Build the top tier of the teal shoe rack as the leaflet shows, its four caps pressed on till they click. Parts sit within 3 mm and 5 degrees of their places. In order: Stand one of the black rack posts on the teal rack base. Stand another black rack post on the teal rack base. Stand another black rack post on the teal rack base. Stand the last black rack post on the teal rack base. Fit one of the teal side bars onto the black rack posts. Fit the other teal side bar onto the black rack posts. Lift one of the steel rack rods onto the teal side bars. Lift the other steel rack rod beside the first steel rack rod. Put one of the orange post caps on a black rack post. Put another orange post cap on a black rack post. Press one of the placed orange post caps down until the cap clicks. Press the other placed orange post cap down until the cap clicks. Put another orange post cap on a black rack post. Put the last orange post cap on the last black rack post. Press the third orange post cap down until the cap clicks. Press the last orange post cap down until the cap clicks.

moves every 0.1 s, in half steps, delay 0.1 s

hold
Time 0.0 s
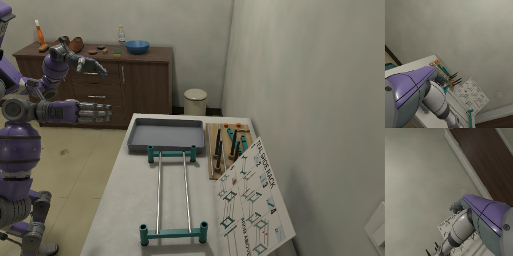C534 R434605425575526560566471431096t515488623i521606624m504606625r487607622e373663372 L393619527547519414417477450096t515512623i521394624m504394625r487393622e307665573

E504508
E511525
E518540
E518540
hold
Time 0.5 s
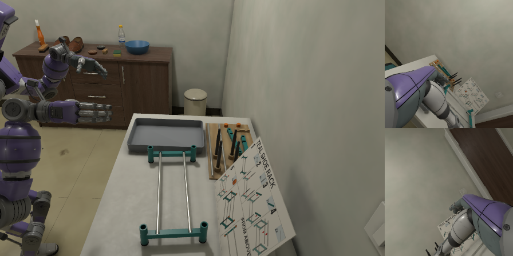C534 R434605425575526560566471431096t515488623i521606624m504606625r487607622e373663372 L393619527547519414417477450096t515512623i521394624m504394625r487393622e307665573

hold
hold
hold
hold
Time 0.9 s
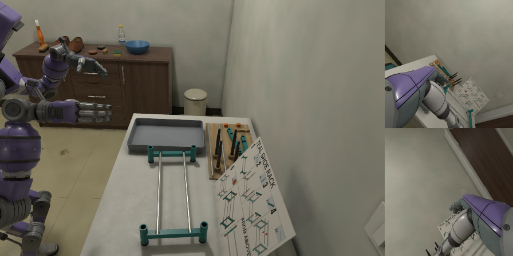C534 R434605425575526560566471431096t515488623i521606624m504606625r487607622e373663372 L393619527547519414417477450096t515512623i521394624m504394625r487393622e307665573

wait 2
Lm500501500
Li498500500m500515500r500508501
Li496500500m500547485r500538496
Li495500500m501555465r502563471
Lm502541453r502553450
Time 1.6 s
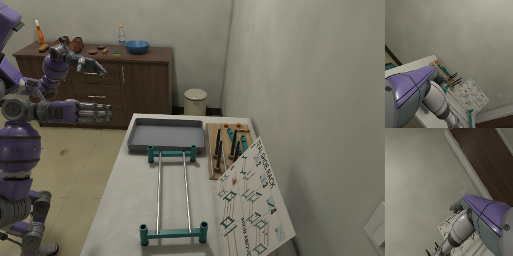C534 R434605425575526560566471431096t515488623i521606624m504606625r487607622e373663372 L393619527547519414417477450086t515512623i518395624m504428618r487420621e307665573

Li498500500m502517465r503527454
Lr501504473
Lm501501495r500500491
Lr500499496
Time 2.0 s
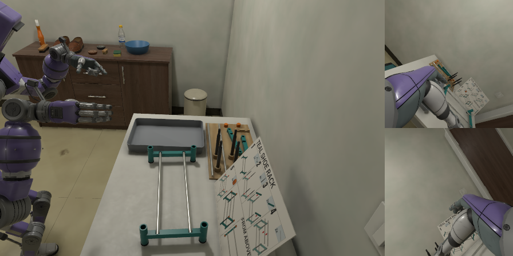C534 R434605425575526560566471431096t515488623i521606624m504606625r487607622e373663372 L393619527547519414417477450072t515512623i516395624m506456576r490460569e307665573

Rm500499500 Lm500500499
Ri498500500m500485500r500492501
Ri496500500m500453485r500462496
Ri495500500m501445465r502437471
Rm502459453r502447450
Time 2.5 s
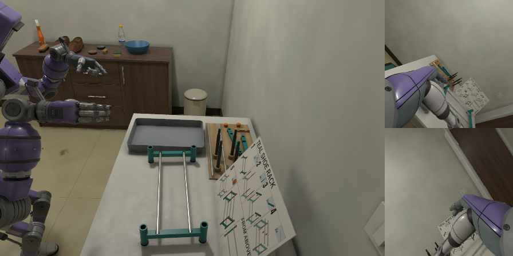C534 R434605425575526560566471431092t515488623i519605624m504585624r487593623e373663372 L393619527547519414417477450072t515512623i515394624m506456574r490460566e307665573

Ri498500500m502483465r503473454
Rm501495483r501496473
hold
Rr500501496
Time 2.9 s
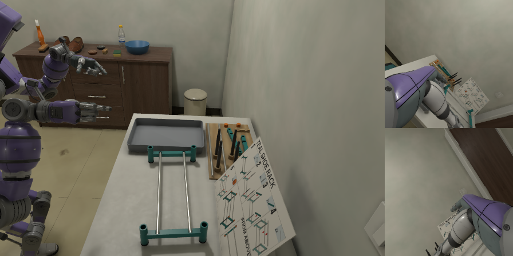C534 R434605425575526560566471431072t515488623i516605624m506544575r490540569e373663372 L393619527547519414417477450072t515512623i515394624m506456574r490460566e307665573

Rm500500499 L502500501
L508502500502500501500
L519506499504502501500
L534512499508504502500
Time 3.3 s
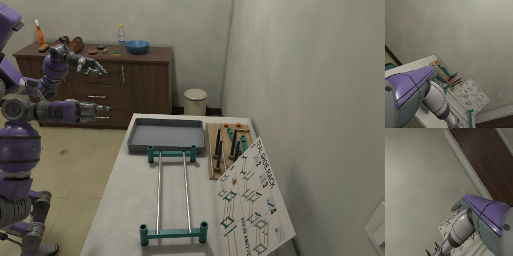C534 R433605425575526560566471431072t515488623i515605624m506544574r490540567e373663372 L393619527547519414417477450072t515512623i515394624m506456574r490460566e308665573

L549516497512506503500
L561522496517506505500
L571530492523506506500
L575538491527506507500e552466500
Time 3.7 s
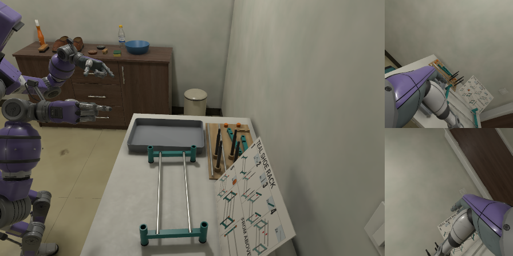C534 R433605425575526560566471430072t515488623i515605624m506544574r490540566e373663372 L402622527543527414415479451072t515512623i515394624m506456574r490460566e314662573

L581544493532506511500e553458502
L581548499537506510500e553452502
L578552503541506511500e554448498
L572552511543504510500e546448498
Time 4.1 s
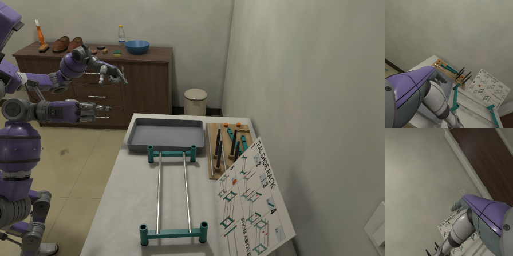C534 R434605425575526560566471430072t515488623i515605624m506544574r490540566e373663372 L420633526535551422414485452072t515512623i515394624m506456574r490460566e328652573

L565550520545502510500e542446497
L556546530545502510500e536448497
L546536535541500509500e530452496
L538528537535500508500e524460496
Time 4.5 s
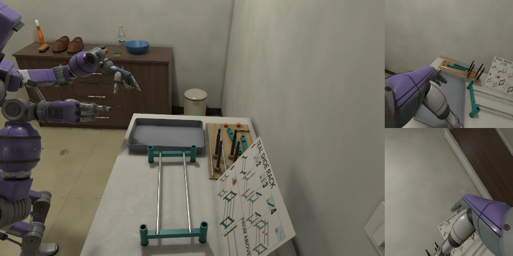C534 R434605425575526560566471430072t515488623i515605624m506544574r490540566e373663372 L431643530529573438413493451072t515512623i515394624m506456574r490460566e334644572

L526520532529498506500e518468496
L518514526522498504500e511476499
L510506517514498502500e506482500
hold
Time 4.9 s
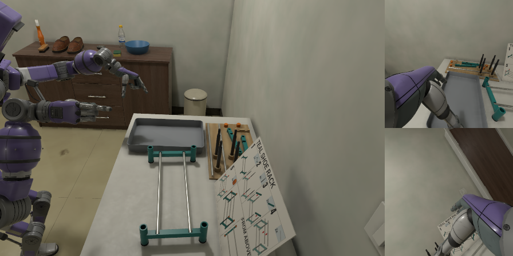C534 R434605425575526560566471431072t515488623i515605624m506544574r490540566e373663372 L437648537526585455414499450072t515512623i515394624m506456574r490460566e338637571

hold
L500500500
hold
hold
R506504508499498502500
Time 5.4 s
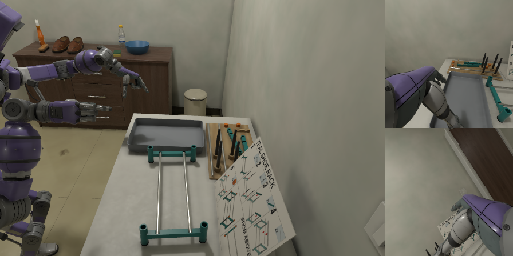C534 R434605425575526560566471431072t515488623i515605624m506544574r490540566e373663372 L438648538526587457414500449072t515512623i515394624m506456574r490460566e338636572

R518516524495492509500
R537530547489484516500
R552546574483476524500
R559562597478468529500e537480539
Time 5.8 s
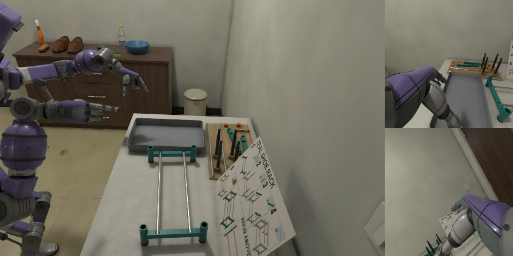C534 R438610432568535564573473437072t515488623i515606624m506544574r490540566e375662374 L438648538526587457414500449072t515512623i515394624m506456574r490460566e338636572

R559574618472462534500e544472545
R552582628468458535500e546466550
R542586634464456534500e547460554
R531586629464456532500e545454556
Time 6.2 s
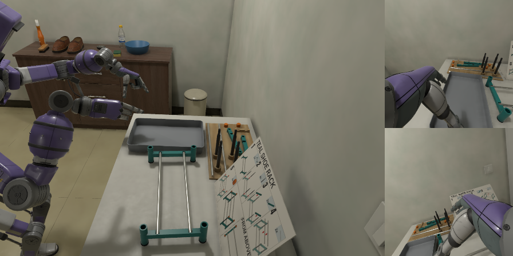C534 R449626456539561569592482464072t515488623i515606624m506544574r490540566e384657383 L438648538526587457414500449072t515512623i515394624m506456574r490460566e338636572

R525582615465460528500e540450552
R517572590469468523500e532452548
R512560570472474517500e526456542
R510546548478480513500e518464532
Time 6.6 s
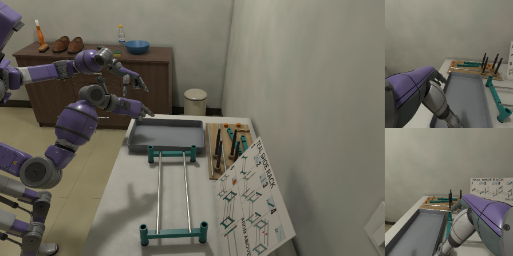C534 R452643477509581558600495492072t515488623i515606624m506544574r490540566e392647394 L438648538526587457414500449072t515512623i515394624m506456574r490460566e338636572

R509532529485486508500e513474522
R505516514493492504500e506484508
R501506504498498501500e503494505
hold
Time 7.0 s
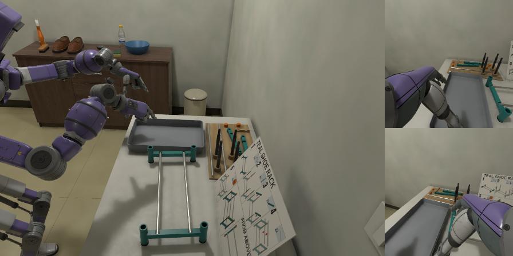C534 R453648483499586550600500501072t515488623i515606624m506544574r490540566e395642399 L438649538526587457414500449072t515512623i515394624m506456574r490460566e338636572

hold
hold
R481510495t500504501i500497501 L498512493t500496501i500503501
R459520489t500509502i500491502 L496522484t500491502i500509502
R438532485t500511501i500489501 L494532476t500489501i500511501
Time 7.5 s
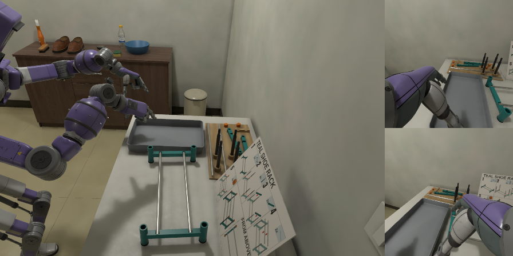C534 R452649482500587550600500500071t515489623i515605624m506544574r490540566e395642398 L438649538526587457414500449071t515511623i515395624m506456574r490460566e338636572

R428536482t500513500i500488500 L495534474t500487500i500512500
R436534485t500510500i500489500 L494532478t500490500i500511500
R452524487t500511500i500488500 L496524484t500489500i500512500
R475512493t500513500i500487500 L498512491t500487500i500513500
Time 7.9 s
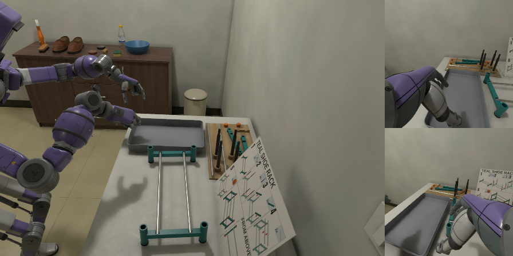C534 R438656479500586550600500500046t515505625i516588625m506544574r490540566e390649390 L436656533526587457414500449046t515495625i516412625m506456574r490460566e338640571

Rt500512500i500488500 Lt500488500i500512500
Rt500510500i500488500 Lt500490500i500512500
Rt500509500i500495500 Lt500491500i500505500
Rt500507500i500495500 Lt500493500i500505500
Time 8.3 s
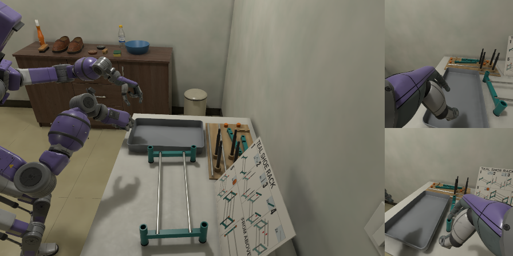C534 R436657478500586550600500500026t515517625i516574626m506543574r490540566e390650389 L436657532526587457414500449027t515483625i516426626m506456574r490460566e338640571

Rt500507498i500490498m500500499r500500499 Lt500493498i500510498m500500499r500500499
Rt502521494i503475493m500500497r500500497 Lt502479494i503525493m500500497r500500497
Rt500501500i500499500m500500501r500500499 Lt500499500i500501500m500500501r500501500 B501500499
Rt499495502i498509502r500500501 Lt499505502i498491502m500500501r500500501 B507501497
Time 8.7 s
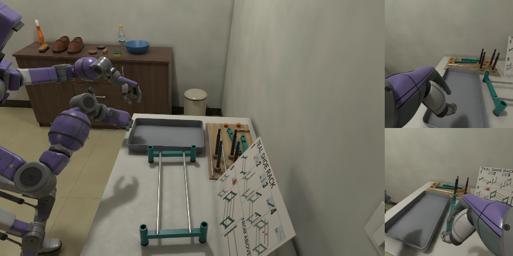C534 R436657478500586550600500500007t516530623i516560623m506543573r490540565e390650389 L436657532526587457414500449007t516470623i516440623m506456573r490459565e338640571

Rm500500502 B517502493
Ri499506501 Li499494501 B529503488
B540504484
B548504480
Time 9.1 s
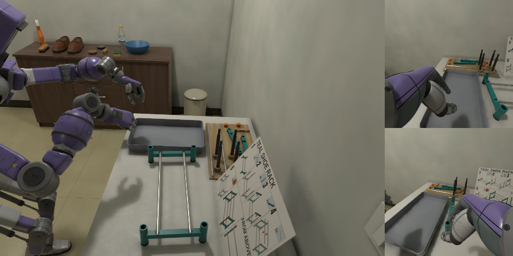C534 R443657478501586550600500498016t515525625i515569625m506543575r490540566e397650390 L445657531525587457413501451016t515475625i515431625m506456574r490460566e351640573

L502502500 B556505477
B562505474
B566506473
B569506471
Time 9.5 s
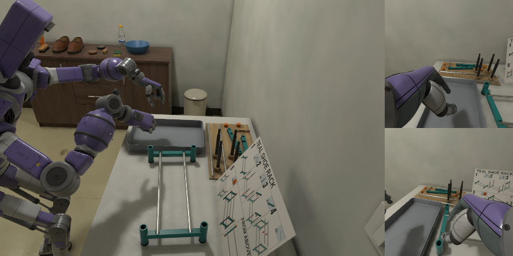C534 R463657475504586550600500492017t515524625i515569625m506543575r490540566e411650390 L469657529522587455410500456017t515476625i515431625m506456574r490460566e374640576

B571506470
B572506470
B571506471
B566506473
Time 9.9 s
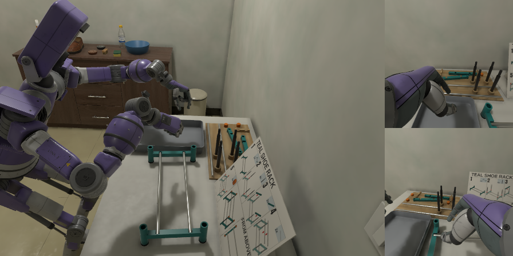C534 R496657470509586549599500483017t515524625i515569625m506543575r490540566e438650390 L506657522518587453406500465017t515476625i515431625m506456574r490460566e420640578

B561505474
B553505477
B546504480
B538504484
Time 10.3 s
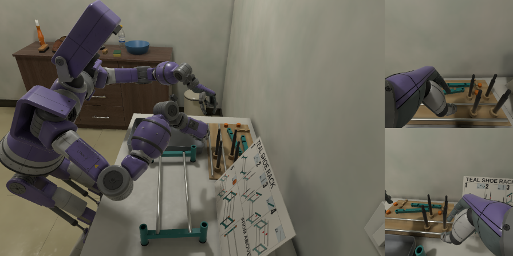C534 R519657463512586549597500476017t515524625i515569625m506543575r490540566e454650388 L533657515514587452404500472017t515476625i515431625m506456574r490460566e450640577

B528503488
B517502493
hold
hold
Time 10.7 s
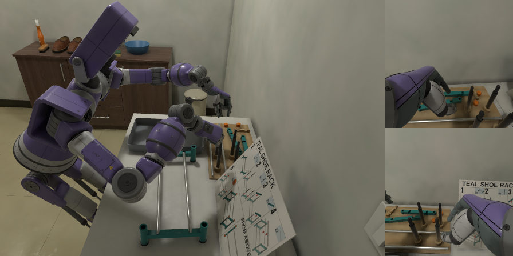C534 R530657460513587548596500473017t515524625i515569625m506543575r490540566e461650387 L545658511512587452403500475017t515476625i515431625m506456574r490460566e460640576

hold
hold
hold
hold
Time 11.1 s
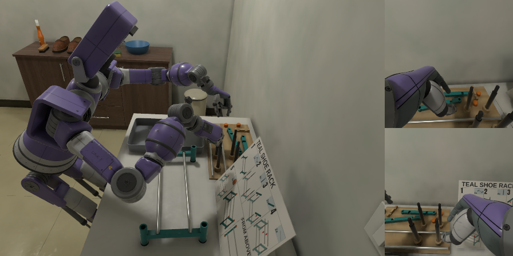C534 R529657460514586548596500473017t515524625i515569625m506543575r490540566e460650387 L544657511513587452403500475017t515476625i515431625m506456574r490460566e460640576

hold
R500502500 L496502498
R506514502 L480512494
R512530504 L458526486
